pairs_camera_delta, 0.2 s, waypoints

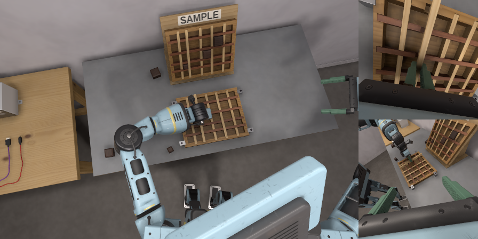R 546 -87 802, -81 2 59, 16 -96 25, 110. L 104 -8 1091, 11 9 99, 98 -20 -9, 11. Base. Camera 1113, 0 -22 -98

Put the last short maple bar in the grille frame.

R: position x=+0 y=+0 z=+0 | L: position x=+0 y=+2 z=+5 rotation rx=-2.0 ry=+0.5 rz=-0.1 grip=-11 | base forward=+0 left=+0 turn_left=+0.0
